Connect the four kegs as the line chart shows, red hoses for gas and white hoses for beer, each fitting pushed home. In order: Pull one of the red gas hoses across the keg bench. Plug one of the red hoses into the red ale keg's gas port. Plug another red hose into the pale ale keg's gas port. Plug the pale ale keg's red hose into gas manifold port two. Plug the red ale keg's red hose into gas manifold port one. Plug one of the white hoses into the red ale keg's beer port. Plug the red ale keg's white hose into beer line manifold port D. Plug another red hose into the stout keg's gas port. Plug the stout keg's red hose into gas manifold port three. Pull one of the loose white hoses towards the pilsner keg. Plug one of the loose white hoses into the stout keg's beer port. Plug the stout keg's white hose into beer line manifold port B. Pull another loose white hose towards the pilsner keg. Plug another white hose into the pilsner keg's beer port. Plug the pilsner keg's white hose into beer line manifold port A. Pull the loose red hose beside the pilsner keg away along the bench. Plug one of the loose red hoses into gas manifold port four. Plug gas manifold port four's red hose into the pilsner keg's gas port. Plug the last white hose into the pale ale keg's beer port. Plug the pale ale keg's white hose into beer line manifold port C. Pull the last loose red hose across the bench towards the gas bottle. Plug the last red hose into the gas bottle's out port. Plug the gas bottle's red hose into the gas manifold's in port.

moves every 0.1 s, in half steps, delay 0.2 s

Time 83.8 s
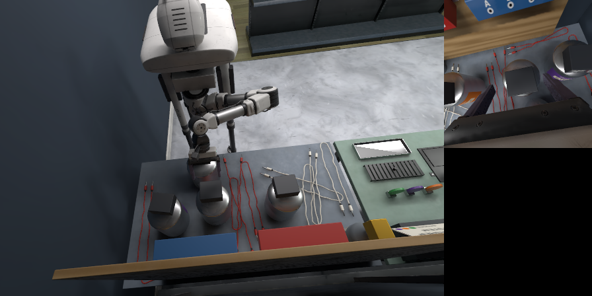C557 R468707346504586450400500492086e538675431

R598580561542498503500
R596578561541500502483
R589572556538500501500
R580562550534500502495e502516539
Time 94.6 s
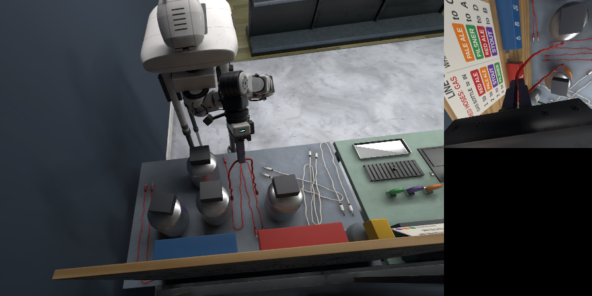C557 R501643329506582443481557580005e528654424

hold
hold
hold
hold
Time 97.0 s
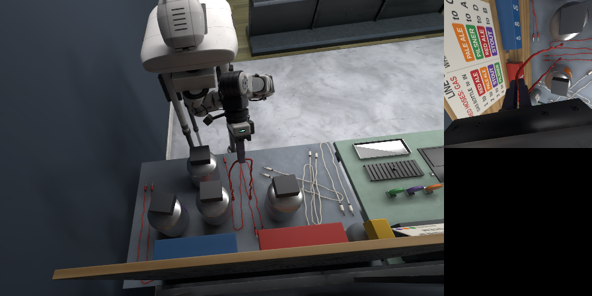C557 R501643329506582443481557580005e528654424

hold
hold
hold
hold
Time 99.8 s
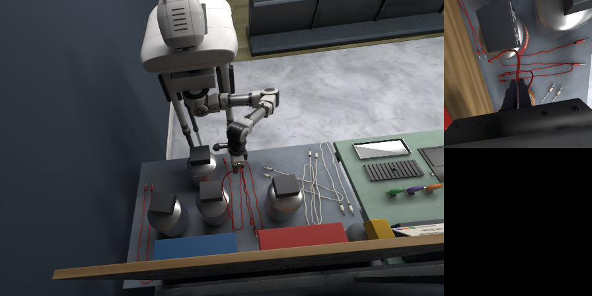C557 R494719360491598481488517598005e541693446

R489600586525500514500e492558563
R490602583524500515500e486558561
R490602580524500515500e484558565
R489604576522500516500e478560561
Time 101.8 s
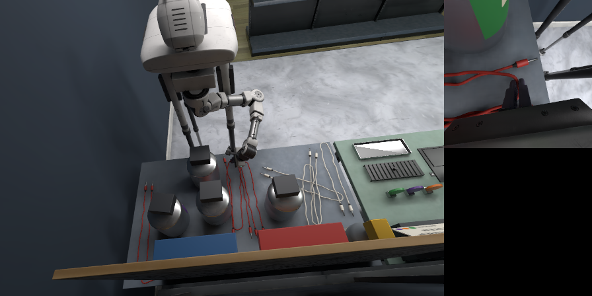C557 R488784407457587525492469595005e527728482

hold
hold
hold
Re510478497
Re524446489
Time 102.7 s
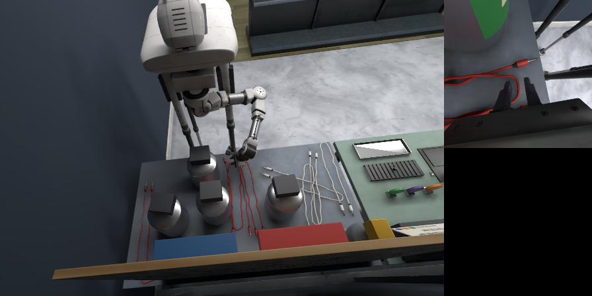C557 R488784407457587525491469595026e533715479

Re520420467
Re520418463
Re513420458
Re509422456
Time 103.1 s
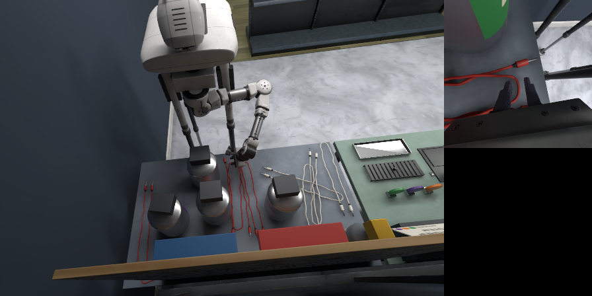C557 R488785407457587525491469595026e537698472

R500498500497500500500e504426462
R503486490471488494500e482436539
R507464480440474490500e447454630
R510440480444474492500e440446630
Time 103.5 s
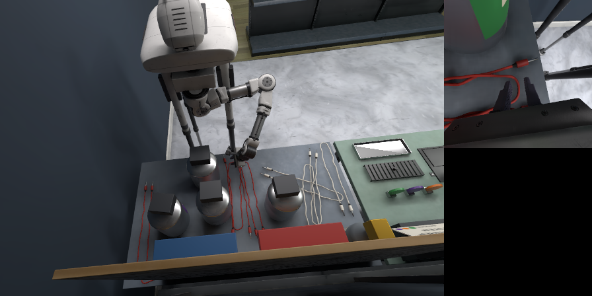C557 R488784407457587523491471595026e537683468

R510424483472486496503e457430562
R509416468493492498500e479436508
R507410452500490497508e492470499
R504404435502484496500e506508495
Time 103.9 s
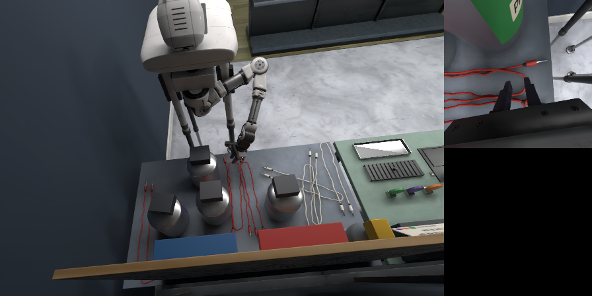C557 R490770402461592490476500597026e529671484

R503402420502480496505
R500402410502478496500e520492450
R500402407501478494504e520488437
R499404406501478494500e526502431
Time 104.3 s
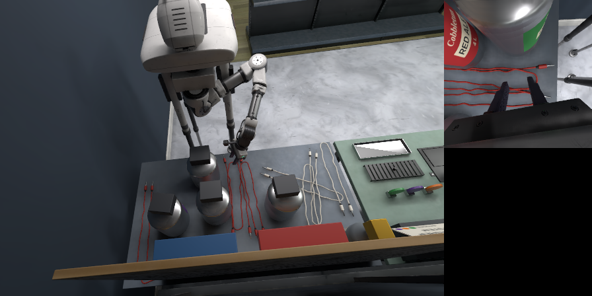C557 R490753389465593487466500594039e530669479

R501406404504476495504e522490419
R499414398504474495500e521494404
R498424391504474495500e517492392
R500438383504472495500e516504381
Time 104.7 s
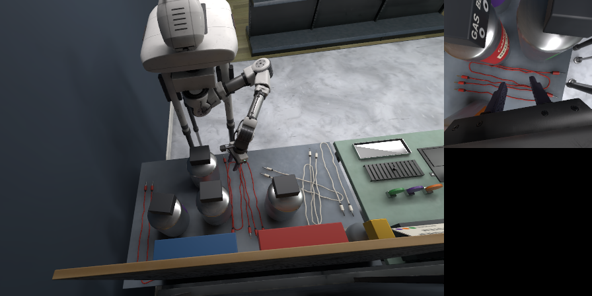C557 R490734370471595484451500587047e535667463

R500452377505470494500e506500371
R500472373505468494500e498506367
R500490370507468492500e488508364
R500518373507468492500e477508370
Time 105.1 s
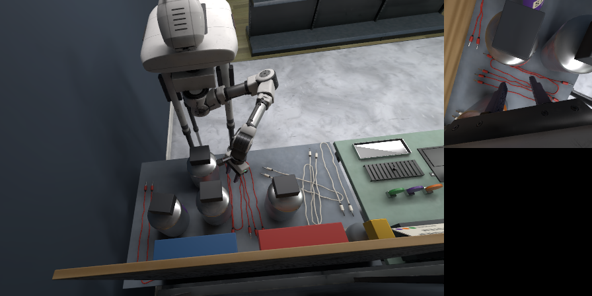C557 R490722346479596483435499576047e536667437

R500542377505470494500e469508378
R501570394504474495500e470520397
R501594414504478495500e476536415
R502616439502484496500e484552432
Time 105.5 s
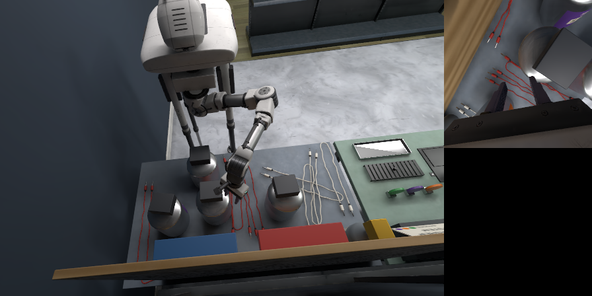C557 R489726321487598484421499561047e530669412

R503626458500490497500e491558452
R503630470500492497500e493562460
R500630477502494499500e492562466
R500620480502494499500
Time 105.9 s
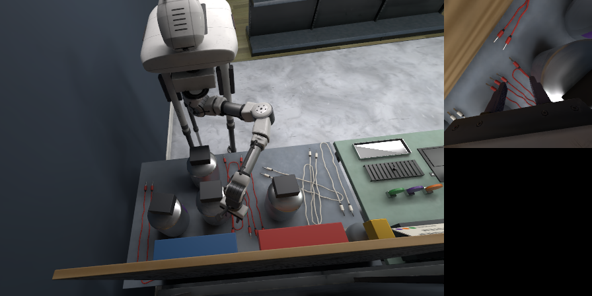C557 R489749309490598485415500552047e528680400

R499606486
R498580491
R500554497
R500528500
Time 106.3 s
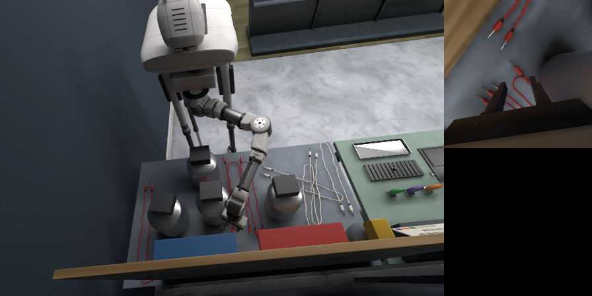C557 R489772305491599486413500549047e526692395

Re499496498
hold
hold
R500500500
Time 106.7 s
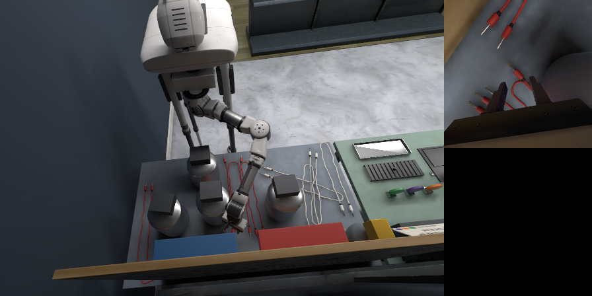C557 R489777305491599485413500550047e525693394

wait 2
R500520500498502501500
R498542501498504501500
R497554500499504498500
R495550496499504498500
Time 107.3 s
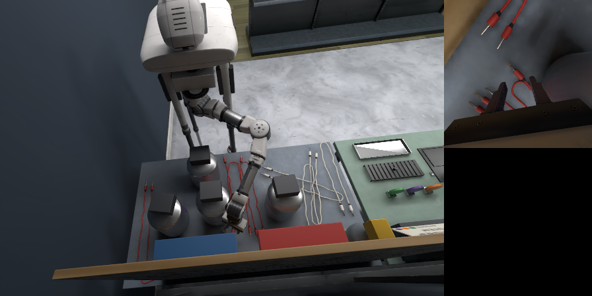C557 R489779305491598485414500550047e525696394

R495542496
R498536497
R498520497
hold
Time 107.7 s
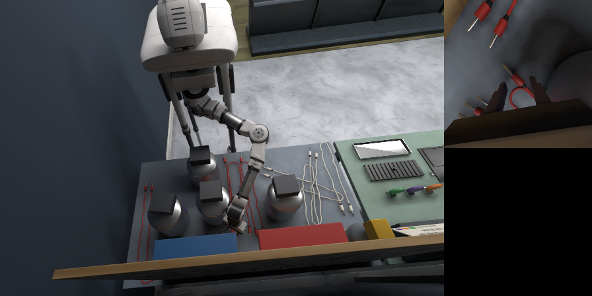C557 R488789304491598485415500552047e524701393

hold
R500500500500500500460
R500500500500500500460
R500500500499500498460
R500500500499500498460
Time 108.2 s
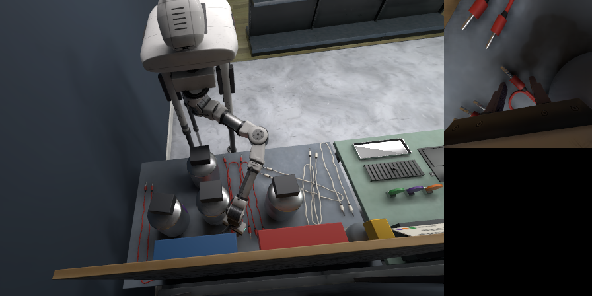C557 R488790304491598485415500552047e524702393

R498500501500500500470
hold
R500500500
hold
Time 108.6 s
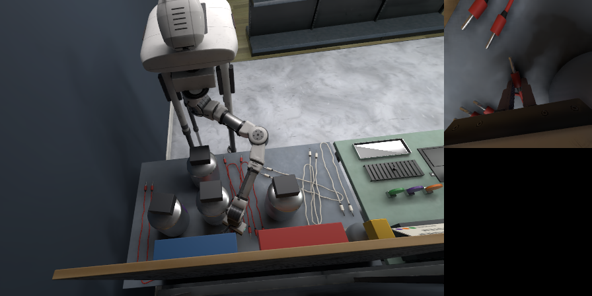C557 R488790304490598485415499552015e524702393

hold
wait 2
R500480500e504480505
R501458502498498497500e505464504
R501434502496498498500e511456512
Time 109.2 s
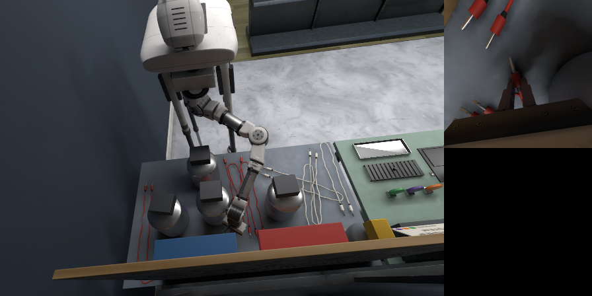C557 R488790304490598485415500552015e524701393

R500420503497500502500
R497400502491500504500
R497390502486500508500e523452540
R494378499477500512500e528452554
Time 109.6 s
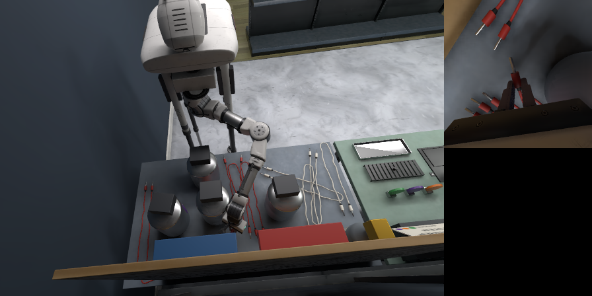C557 R488777304490598483415500552015e527693396

R493366500472500516500e531458564
R493364518476500515500e528458567
R497374532487500510500e521450564
R496388558502500499500e509436556
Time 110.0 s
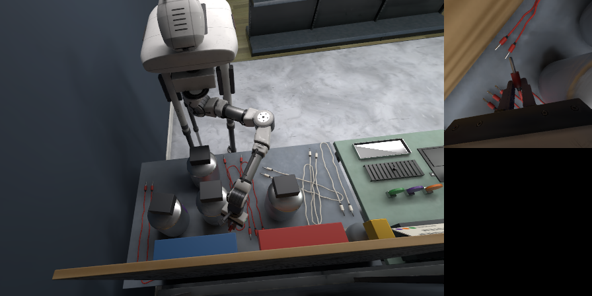C557 R487752305482593468414501552015e532684409

R494398579514500492500e499424546
R494418589525500486500e491422534
R496436585529500486500e490446520
R498458567525500486500e494478509
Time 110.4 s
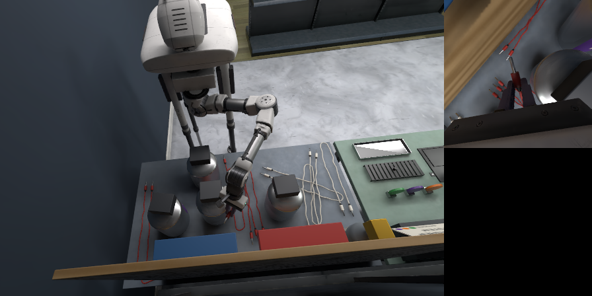C557 R486730318483594469414502552015e533670419

R499474546518500491500
R501488524
hold
hold
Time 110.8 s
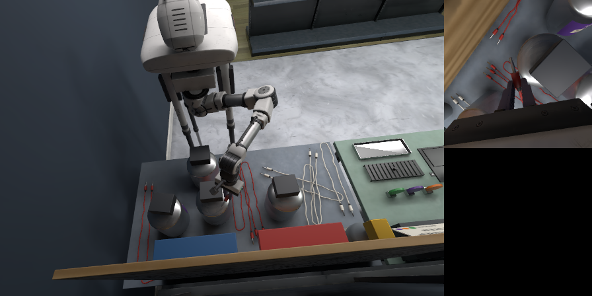C557 R486722330491598484415501552015e532666420

hold
hold
hold
hold
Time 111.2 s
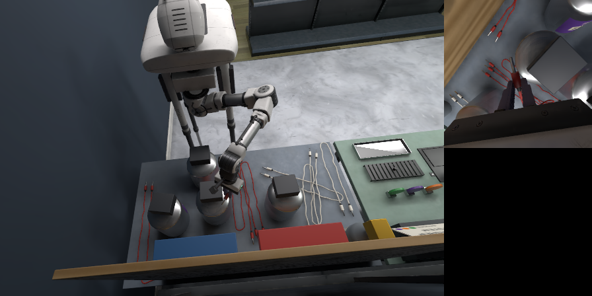C557 R486721330491598484415501552015e532666420

B498503500
B494510500
B488520500
R504498502 B484527500
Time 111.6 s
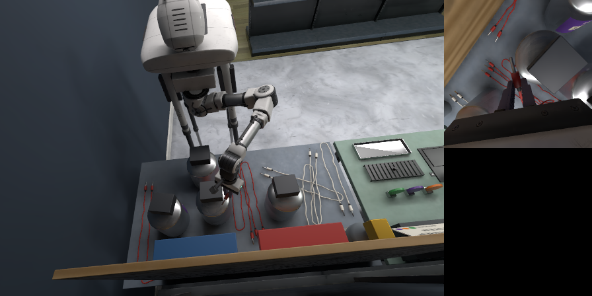C557 R487722331491598484415501552015e533666421

B483529500
B486525500
B491515500
hold
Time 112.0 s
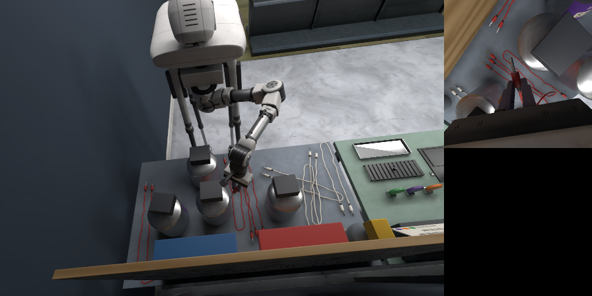C557 R498721339491598484415501552015e544666429

hold
hold
hold
hold
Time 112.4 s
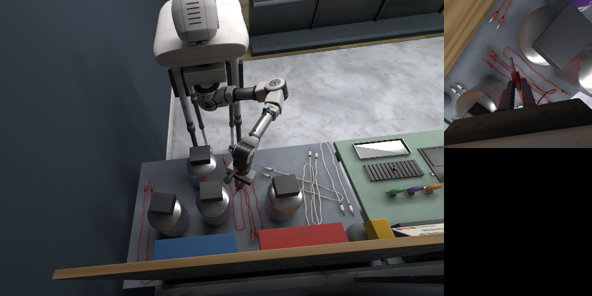C557 R498722339491598484415501552015e545666429

hold
hold
hold
hold
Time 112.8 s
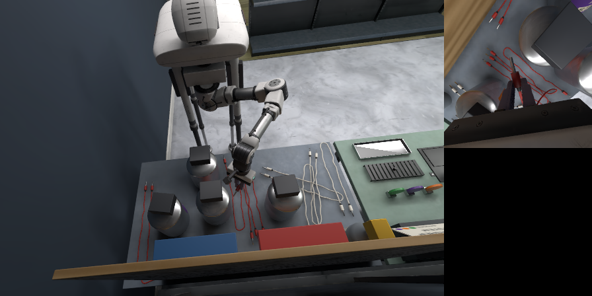C557 R498721339491598484415501552015e545666429

R490500517500492500500e507512510
R479500538501484502500e514522522
R464502565500474503500
R452504583498466501500
R440514597498458501500e510496550
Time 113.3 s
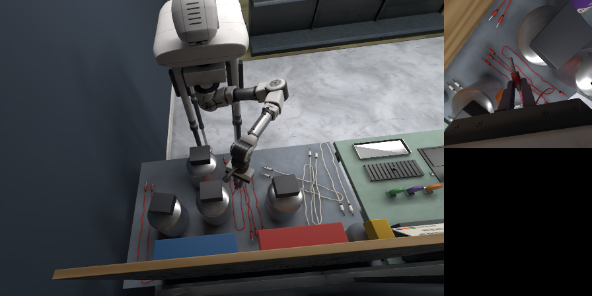C557 R496722344492598484411500545015e547668433

R431526602498454501500e510506537
R428540597500454503500e504498522
R426550585498458501500e500498497
R435558554498464501500e501518464
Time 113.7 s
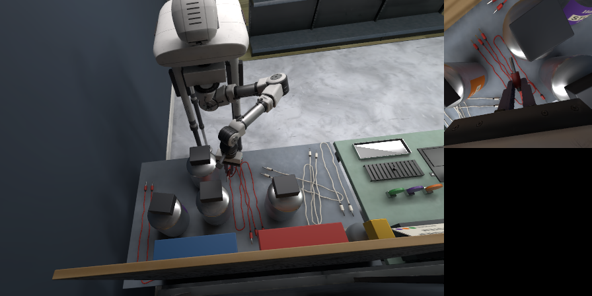C557 R484725364497598480401501517015e548667442

R452560519500472503500
R474546489501484502500
R493528478
R501510482
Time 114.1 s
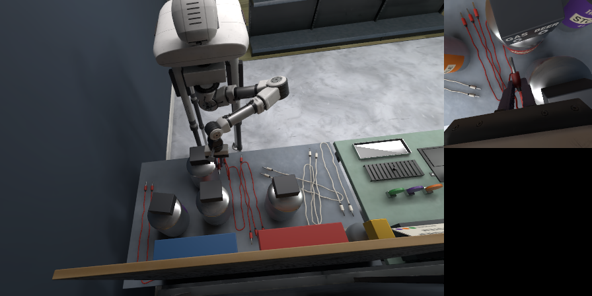C557 R472737373501598479400500494015e547670433

hold
hold
R500500500
hold
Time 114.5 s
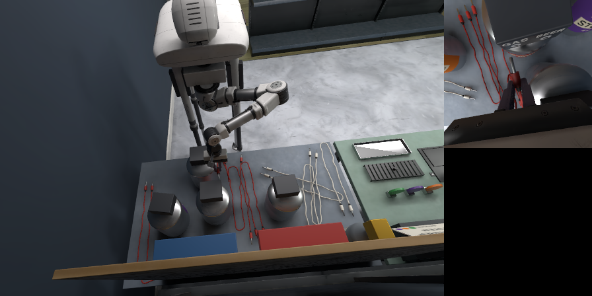C557 R472739370502598479400500493015e547670431

hold
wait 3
R497500500
R493500498500498500500
R490500497
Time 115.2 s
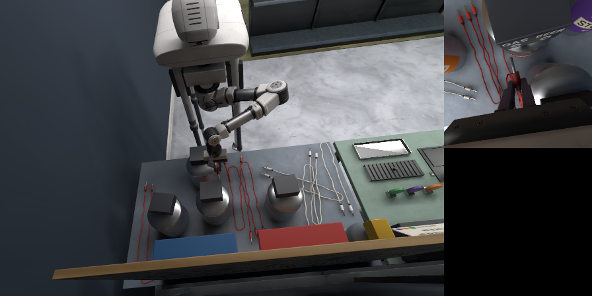C557 R472739370502598479400500493015e547670431

R488500497
R488500497
R488500497
R491500494501498502500
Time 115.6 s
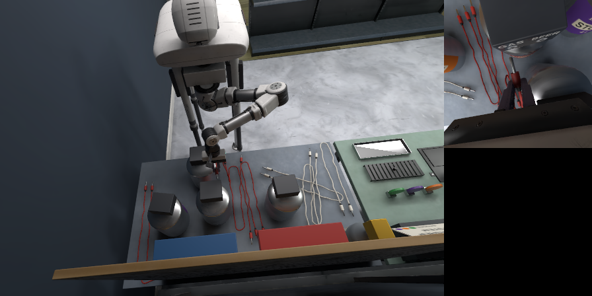C557 R470739369502598479400500492015e546670428

R496500491
R500502490
R503502490
R501500492
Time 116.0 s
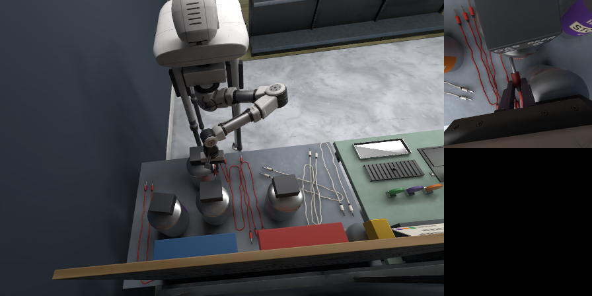C557 R469739368501598479400500491015e545670426

R501498492
R500500493
R501500492
R501500492
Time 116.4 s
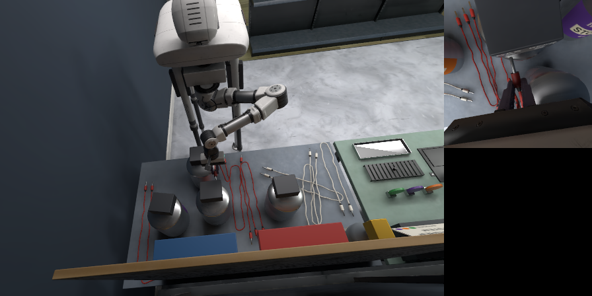C557 R469739366501598479400500491015e545671425

R501500492
R500500490
R500500500
hold
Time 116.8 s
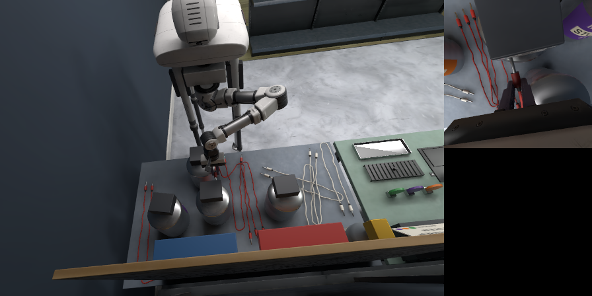C557 R469739365501598480400500491015e545671424

hold
hold
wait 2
R500500497
R501500494499502498500
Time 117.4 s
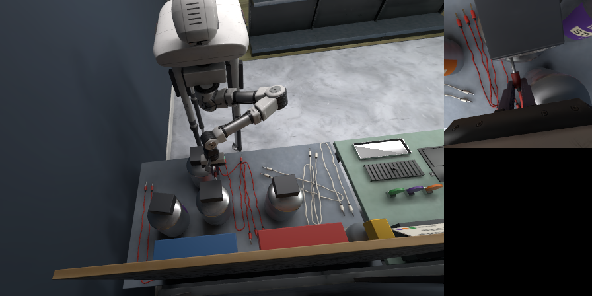C557 R469739365501598479400500491015e545671424

hold
R500498497
hold
hold
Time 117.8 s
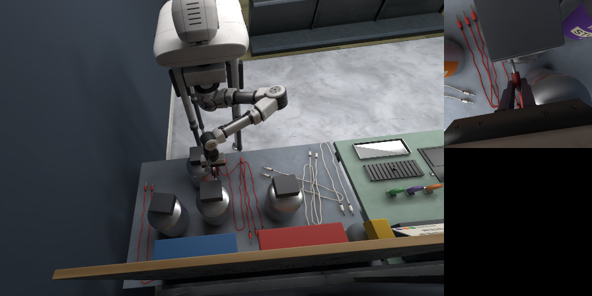C557 R469739364502598479400500492015e545671424

R500500490
R501500482
R502502473
R502502463
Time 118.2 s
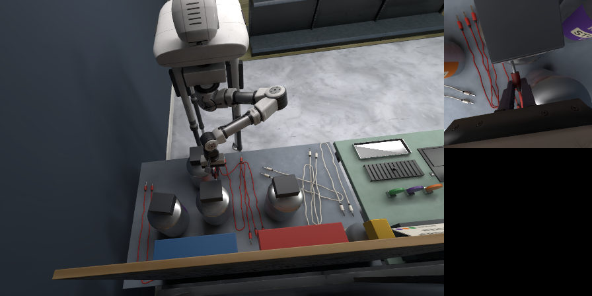C557 R469739363502598479400500492015e544671423

R503502460
R502502463
hold
R500508477
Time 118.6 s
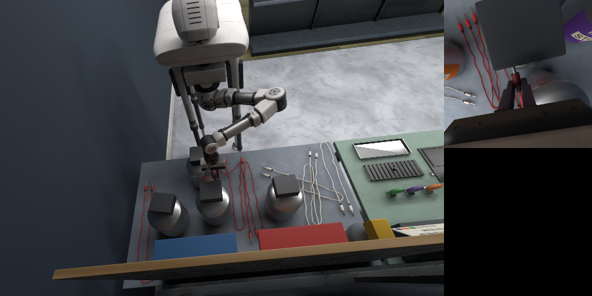C557 R470738360502598481400501492015e543672420

hold
hold
R501508482
R499508488
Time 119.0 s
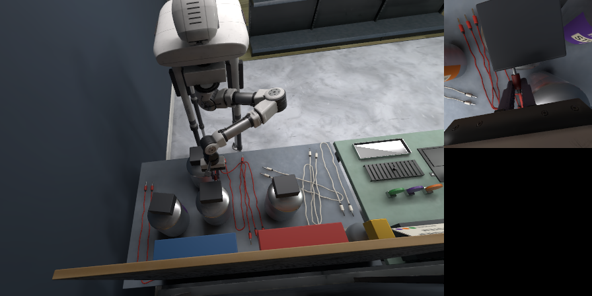C557 R470738360502598481400501492015e543672420

R498508494
R498506494
hold
hold
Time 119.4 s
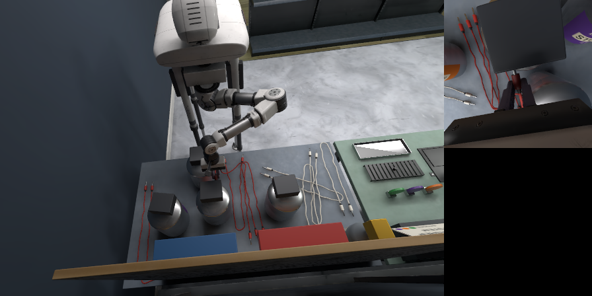C557 R470739360502598480400501492015e544672421

hold
R499502496498502501500
R501500502
R500500503500502500500e502494506
R500500500e498492501
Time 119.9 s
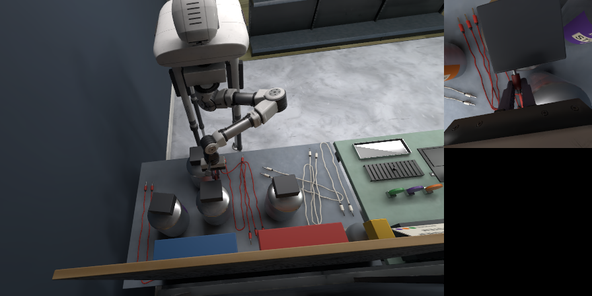C557 R470739360502598480400500492015e544672422

R500500490
R502500479
R502500473
R502502473
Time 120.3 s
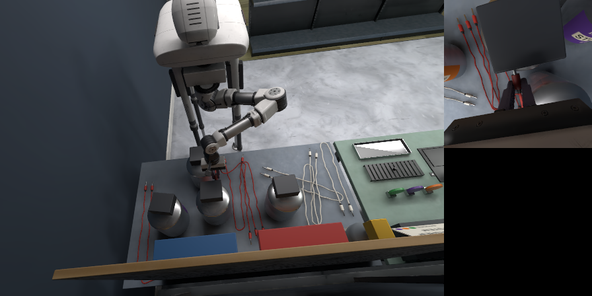C557 R470739360502598481400501493015e543671421

R501502482
hold
hold
R500500493498500501515
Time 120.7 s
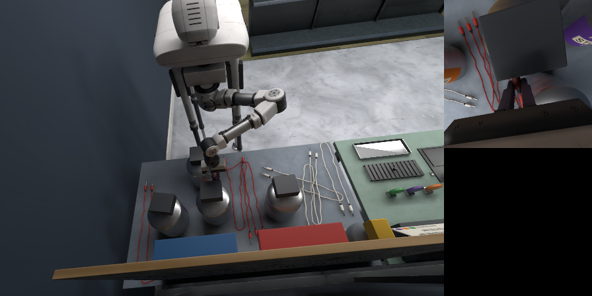C557 R470739357502598481400501493015e543672419

R499500496
hold
hold
hold
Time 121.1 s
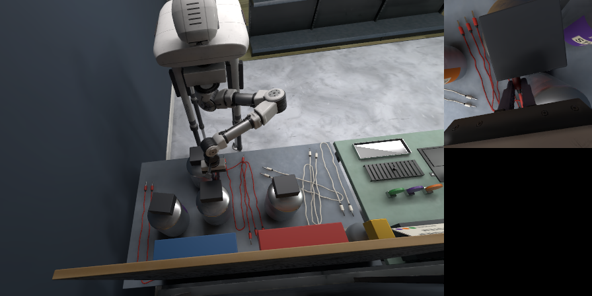C557 R470739357502598481400500493015e543672420

hold
hold
hold
R501498502
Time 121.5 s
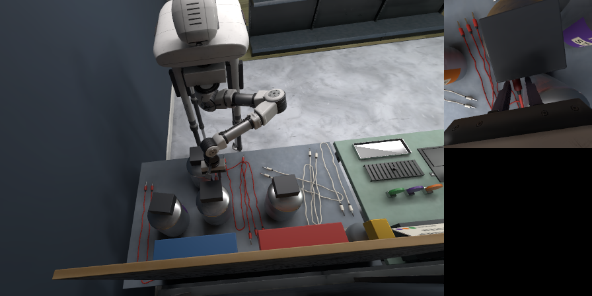C557 R470739357501598480400500493030e543672420

R500482510
R504460515500500500505
R526442498e504476529
R553434470500500500510
R578442441499496498500
